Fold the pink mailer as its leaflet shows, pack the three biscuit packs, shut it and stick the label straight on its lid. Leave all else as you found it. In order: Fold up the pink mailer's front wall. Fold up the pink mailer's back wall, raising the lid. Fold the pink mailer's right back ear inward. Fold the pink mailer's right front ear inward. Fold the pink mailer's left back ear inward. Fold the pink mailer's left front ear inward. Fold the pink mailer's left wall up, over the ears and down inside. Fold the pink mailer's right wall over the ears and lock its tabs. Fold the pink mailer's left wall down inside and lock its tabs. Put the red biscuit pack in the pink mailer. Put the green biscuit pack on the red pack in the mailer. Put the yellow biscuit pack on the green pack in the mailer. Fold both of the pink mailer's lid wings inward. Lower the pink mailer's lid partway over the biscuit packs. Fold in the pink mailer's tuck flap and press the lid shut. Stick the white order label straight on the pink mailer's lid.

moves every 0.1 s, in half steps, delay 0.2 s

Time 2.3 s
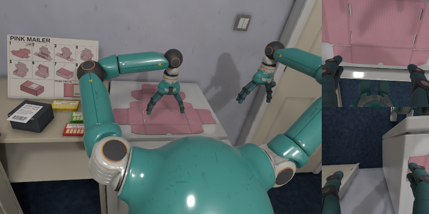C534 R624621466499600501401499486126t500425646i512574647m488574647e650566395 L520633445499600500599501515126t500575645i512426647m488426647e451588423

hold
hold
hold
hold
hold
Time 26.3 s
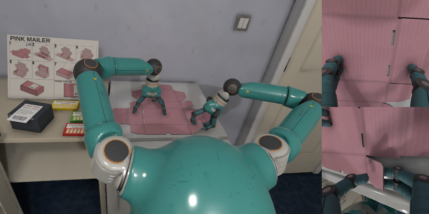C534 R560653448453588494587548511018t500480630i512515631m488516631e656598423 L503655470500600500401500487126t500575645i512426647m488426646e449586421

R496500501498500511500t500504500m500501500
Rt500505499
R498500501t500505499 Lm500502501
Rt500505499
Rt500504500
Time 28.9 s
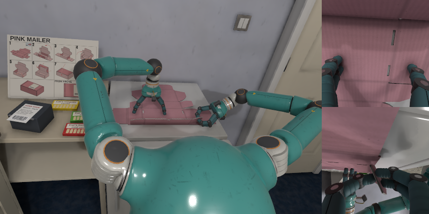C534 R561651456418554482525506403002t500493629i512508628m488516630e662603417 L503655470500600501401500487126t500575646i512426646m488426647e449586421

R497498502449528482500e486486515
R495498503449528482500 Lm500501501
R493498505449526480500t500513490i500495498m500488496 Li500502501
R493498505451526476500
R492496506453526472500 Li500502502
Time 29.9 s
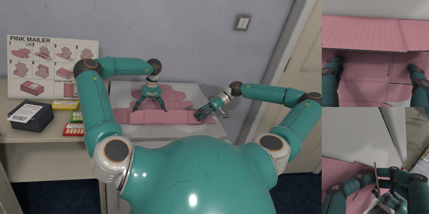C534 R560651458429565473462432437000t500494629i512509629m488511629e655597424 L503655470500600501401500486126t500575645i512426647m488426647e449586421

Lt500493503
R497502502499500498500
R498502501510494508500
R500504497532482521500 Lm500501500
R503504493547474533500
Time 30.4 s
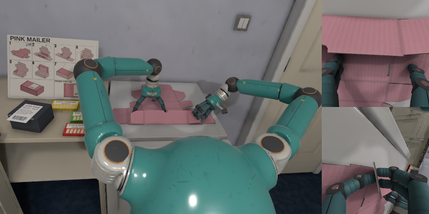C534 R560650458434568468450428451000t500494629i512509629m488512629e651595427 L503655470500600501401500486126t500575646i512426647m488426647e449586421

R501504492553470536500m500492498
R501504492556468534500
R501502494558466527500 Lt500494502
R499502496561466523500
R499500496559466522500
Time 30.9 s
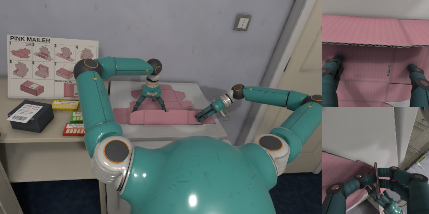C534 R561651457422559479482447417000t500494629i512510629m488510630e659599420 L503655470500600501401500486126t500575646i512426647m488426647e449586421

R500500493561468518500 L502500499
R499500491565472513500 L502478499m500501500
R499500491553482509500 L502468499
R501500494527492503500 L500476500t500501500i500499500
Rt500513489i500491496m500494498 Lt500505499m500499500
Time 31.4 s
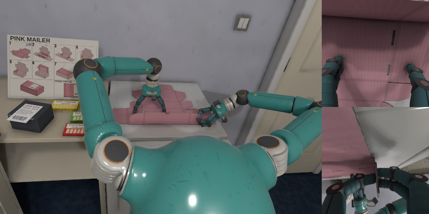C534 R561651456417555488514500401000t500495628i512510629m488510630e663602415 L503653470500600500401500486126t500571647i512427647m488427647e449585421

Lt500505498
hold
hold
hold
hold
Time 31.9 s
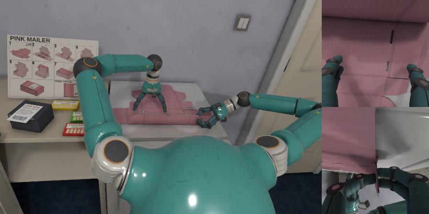C534 R561651456417555492517512402000t500495628i512510629m488510630e664601413 L503650470500600500401500486126t500575646i512426647m488426647e449584420

R500500497
hold
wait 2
Rt500507495i500495498m500497499 L485482496500518500500t500492500i500508500m500508500
Rt500499500i500499500m500499500 L470466492500538500500t500488500i500512500m500512500
R500500500t500498500i500501500m500501500 L456474487500554500500t500489499i500510499m500511499
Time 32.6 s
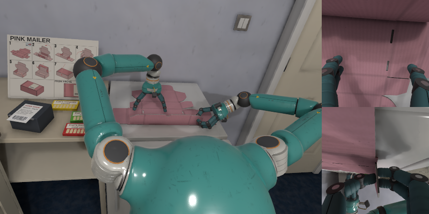C534 R561651455417555492517512402000t500495629i512510629m488510630e665601413 L503650470500600500401500488126t500575646i512426647m488426647e449584420

R501500502t500497500i500503500m500503500 L450492484500564500500t500491499i500509499m500510499
R511492502t500497500i500504500m500504500 L445500485500568500500t500493500i500510500m500510500
R524484503t500490500i500508501m500508500 L445500485500570500500t500494500i500504500m500505500
R531480503t500483501i500516501m500515500 L445500485500570500500t500495500i500504500m500504500
R531480503t500479501i500519503m500518501 L445500485500568500500t500502501m500503500e462502470
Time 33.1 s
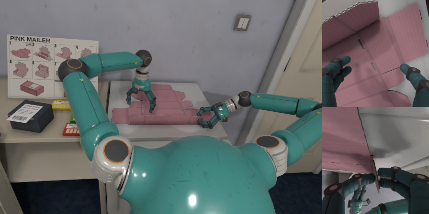C534 R563650455417555492517512402006t500490629i512513629m488514631e665601412 L490645467501600500409501541097t500558645i512444647m488445647e439585415

R530480504i500513501m500513500 L445500485500568500500t500494501i500510500m500510500e465502471
R527480508499502498500m500506499 L445498485501568502500t500499500i500500499m500501500
R517482525491522484500 L445500485501570502500t500491500i500506500m500505500
R504484544484542470500 L448504485498568501500t500500499i500497500m500496500
R496484554482552464500t500500499i500500499 L456524487498554501500
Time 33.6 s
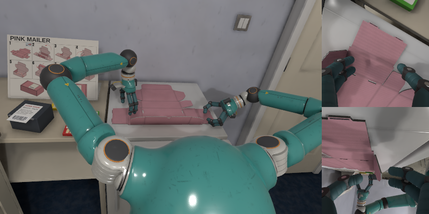C534 R571645457418556493515511402046t500468630i512531631m488531631e668599406 L476645462501600500452500588086t500554646i512449647m488451647e428587407

R495484555481554462500e472480540 L468544493500538500500
R496484557481556462500e463474548 L483552497500520500500
R494484558479556463500 L494548499t500501500
R489494557474556467500 L500530500
R479504557469556473500 L502518499500500500500
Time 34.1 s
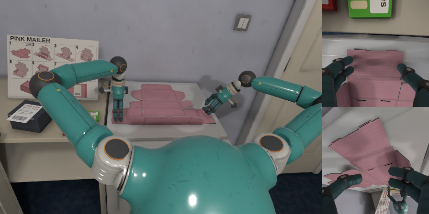C534 R570641472443581515469496405046t500468629i512531630m488531630e662594414 L467654460500600499487501599088t500553645i512448647m488448647e421592402

R471514557465554481500
R467520557461554483500
R466524556461554486500
R465526554461554486500e405500557 Lm500499501
R468536549465548488500e410508549
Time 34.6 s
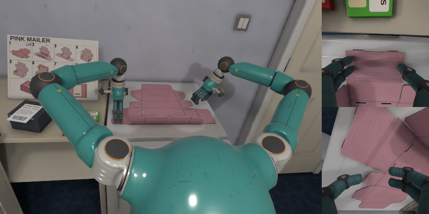C534 R564643487469595508425480437046t500468629i512531630m488531630e642590433 L467654460500600499487501599089t500554645i512447646m488448646e421593402

R473544541473540490500e423518540 Li500500501
R483550524484524494500e452522526
R490546510
R495530503500502500500
hold
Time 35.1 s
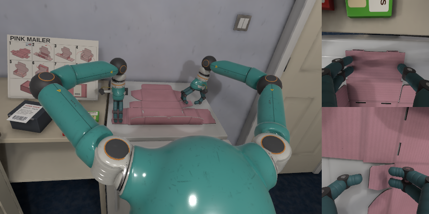C534 R558654496477597492407476471046t500468629i512531630m488531630e621594445 L467654460500600499487501599089t500554645i512447646m488447647e421593402

hold
R493504507500498500500t500506500i500496500m500496500
R486504512i500495500m500495500 Lt500500501
R487500509498498504500t500506500 Lm500498501
R493498505495500506500i500495500m500495500
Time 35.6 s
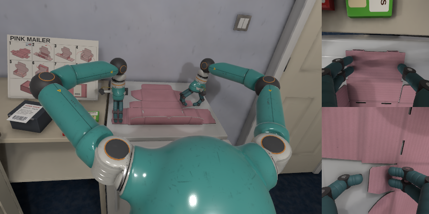C534 R557656497477597493407476471042t500470629i512529630m488530630e620595445 L467654460500600499487501599089t500554645i512447647m488448647e421593402

R497492502488502511500i500495500m500495500 Lm500498500
R498488504484504516500t500502500i500495500m500495500
R498488504481504518500i500495500m500495500
R498492504481504518500t500503500i500495500m500495500 Lt500501500m500498500
R493494505483502517500t500503500i500495500m500495500
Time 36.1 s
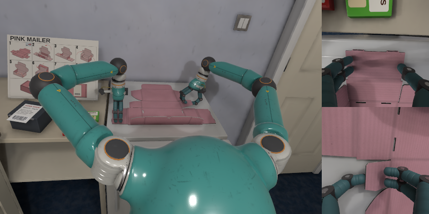C534 R555654498468594484409465476030t500475629i512522630m488522630e618598447 L467654460500600499487501599089t500554646i512447647m488448647e421592402

R492494503483502514500t500504500i500495500m500495500
R490494502485504513500t500504500i500495500m500495500
R491496501486504512500t500499500i500495500m500495500 Lt500501499m500497500
R493500500488502511500i500495500m500495500
R494500502490502510500i500495500m500495500
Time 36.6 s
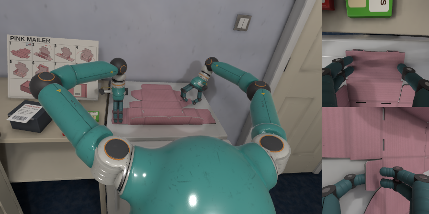C534 R553652498455585472415450485018t500479629i512515630m488515630e615603448 L467654460500600499487501599089t500554646i512447647m488448647e421592402

Ri500495500m500495500
R501500502i500495500m500495500
R501500502i500495500m500495500
Rt500503500i500498500m500498500
Rt500507498i500499499m500499499 Lt500501501
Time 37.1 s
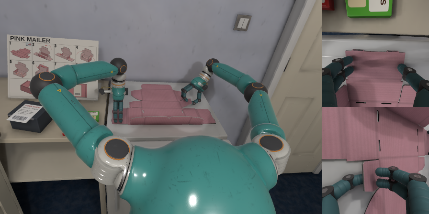C534 R552652498450580467418444489014t500477630i512508630m488508630e613605449 L467654460500600498488502599090t500554645i512447646m488447647e422593402

Rt500512496i500496497m500496497
Rt500515493i500492495m500493495
Rt500512494i500492495m500492495
R500502503t500512494i500491495m500488493
R501502504i500490495m500487493
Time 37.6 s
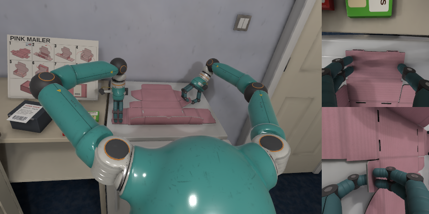C534 R552652497450580467418444489002t500486627i512504628m488506630e613605449 L467654460500600499488501599090t500554646i512447646m488447647e421592402

hold
hold
Ri500490494 Li500500501
hold
R503504500509500506500 Lm500496500
R504500495525498519500
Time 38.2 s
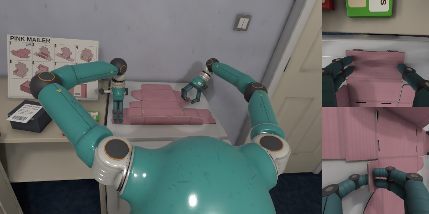C534 R552651498450580467418444489001t500487628i512503629m488505630e613605449 L467654460500600499488501599090t500554646i512447646m488447647e421593402

R506498488538496530500
R508496484543494533500
R507496483545490532500 Lm500498500
R507498483547486528500 Lt500500499m500499500
R507502483549482524500i500488494m500493495 Lm500501500
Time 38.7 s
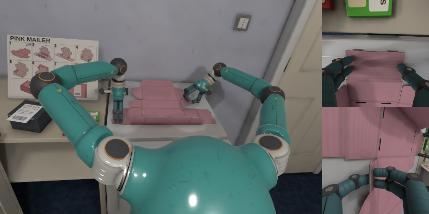C534 R553650496435575485430434472000t500486628i512504629m488502629e632606443 L467654460500600499488501599091t500554646i512447647m488445647e421592402

R507504483549478522500
R506506484548472520500i500487492m500495496
R505508487546468517500 Lm500502500
R505510489545464512500t500512492i500485490m500496497 Lt500500501
R503512490546462507500 Lm500503500
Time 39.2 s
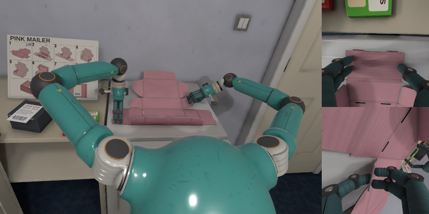C534 R554649493421561502453441434000t500485629i512506631m488500628e648611434 L467654460500600498489502599091t500554645i512447646m488445647e422593403

R501512494547462504500i500483489m500497499
R499510498547462504500e498514501 Lt500499501
R498510501546462502500i500482487m500498500 Lm500502500
R500510500547462501500
R500510500547462501500t500512493i500481485m500498500
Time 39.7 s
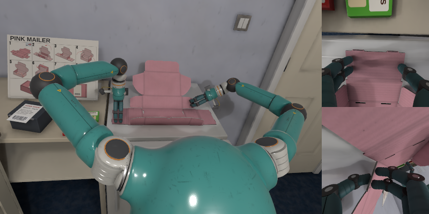C534 R556650491416554499483472406001t500485629i512508632m488500627e650616432 L467654460500600499488501599090t500554645i512447646m488447646e422592402

R498508501549464500500
R498506501550466499500
R497504500552470498500
R496502498552472498500 Lt500499500i500501501m500501501
R496500498554474496500
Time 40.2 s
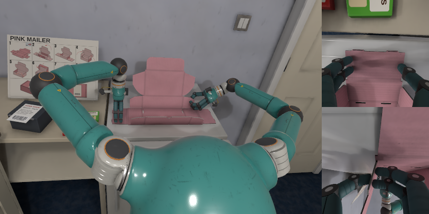C534 R556651490416554495515514402001t500486628i512507632m488501628e649620433 L467654460500600499487501599090t500554646i512447646m488448646e421592402

R496500498553474495500
R495500496552474490500
R495498496551476486500t500510495i500484486m500495498
R494498495552476483500
R494498495551478482500 Li500502501
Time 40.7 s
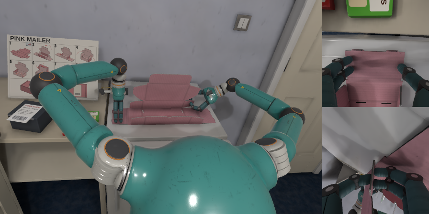C534 R556651490419559501538554425000t500487627i512505631m488502629e651621431 L467654460500600499487501599090t500554646i512446647m488448647e421592402

R494498495549478483500
R495498496541482486500 Lm500500501
R496500498521490492500 Lt500499500
hold
Lm500500501
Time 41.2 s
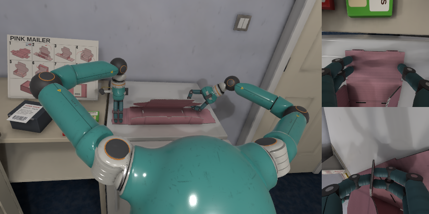C534 R556650488427567513559572463000t500487628i512504630m488502629e652618430 L467654460500600499487501599090t500554646i512446647m488447647e421592402

R498504501491506504500 Lm500499500
R499504506466516511500e495504506 Li500503501m500500499
R501506509447526518500
R501506512439530521500
R501504512438530519500 Lm500499500
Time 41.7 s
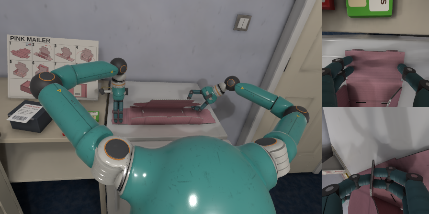C534 R556650488426566510556570455000t500487628i512503629m488502630e652618430 L467654460500600499487501599090t500554645i512447647m488448647e422593402

R501504509439532514500
R500504507437534508500
R500502507436534503500t500509496i500486487
R501502509437530500500 L499506498
R500504510436526496500 L499484498e497488492
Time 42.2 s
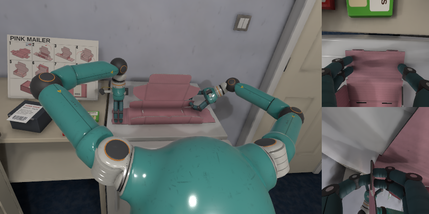C534 R556651490417556497527535410000t500487628i512503629m488502630e649621432 L467654460500600499487501599090t500554645i512447647m488447646e422593402

R501504509447518494500 L498470501i500502500e500482493
R501504504472508495500 L501476502i500500499
Lt500501500i500498499
hold
hold
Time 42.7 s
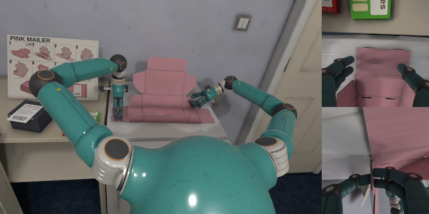C534 R556651492417554487508488401000t500487628i512502628m488502630e644620436 L467650459500600499487501599088t500553646i512449647m488447646e422591402

hold
hold
L501500502
Rm500493496
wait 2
Rt500505498i500492494m500496498 L500454500t500492500i500508500m500508500
Rt500501500i500499500m500499500 L504410499500498500500t500487495i500512495m500513495
Rt500499500i500501500m500501500 L523408501i500512494m500513494
R502504499t500497500i500503500m500503500 L544434503498498497500t500493495i500513486m500514486
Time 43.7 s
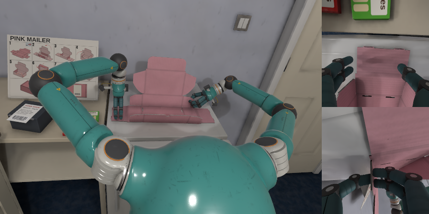C534 R556651492417554487508487401000t500487628i512502628m488502630e644620436 L467647460500600499487501599087t500553646i512449647m488448646e422590402

R513498501t500496500i500504499m500504500 L573468510498498494500t500495494i500512488m500512488
R525488504t500492502i500511500m500511500 L597494513499500491500t500488488i500511491m500511491e549488542
R531480505t500486502i500519501m500518500 L610508513499500491500t500490490i500508497m500505497e557490546
R532478504t500482505i500523502m500520500 L611510512499500491500t500493494i500503499m500505499
R531478505m500516500 L610514513498500490500t500496498i500503500
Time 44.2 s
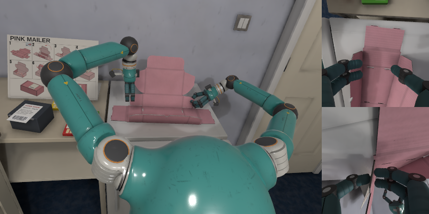C534 R559650492417555487508488401009t500482629i512508628m488507630e645619436 L482632462505600499486502599048t500536636i512470632m488471631e431584408

R528484512499502498500t500494501m500512500 L603522511498500490500t500496500
R517506549504510488500t500500498 L580544510t500502503i500504499m500504499
R503530588508520477500t500502498 L553566506499498496500t500498500i500501500m500501500
R494544607509524471500m500501500 L525586504
R495542604509524471500t500502498 L506594501500500497500
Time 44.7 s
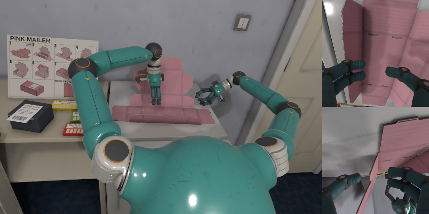C534 R566646497419558490504489401047t500466632i512530630m488530631e645617436 L510638465512599497486505599034t500527630i512476631m488476630e446586420

R497526566506516481500t500501499 L500580500e492530506
L500558500m500499500
R502502503 L500530500
L499514498
hold
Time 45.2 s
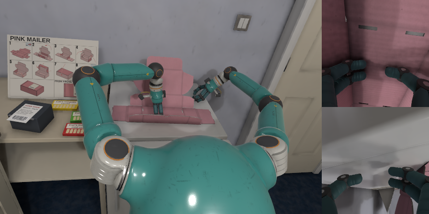C534 R566655517430572505488495401046t500468630i512531630m488531631e631616444 L513658466514599497486505599032t500525629i512476630m488476630e447594423

Lt500500502i500499502
Rt500498502i500502502m500502502 L499510498i500498502
L499500498
Rt500499501i500502501 L498488501498502501500t500501502i500498502
R501500502500502500500 L494488512500508500500t500501502i500498502
R504498499500504500500 L492492523500512500500t500500501i500500501
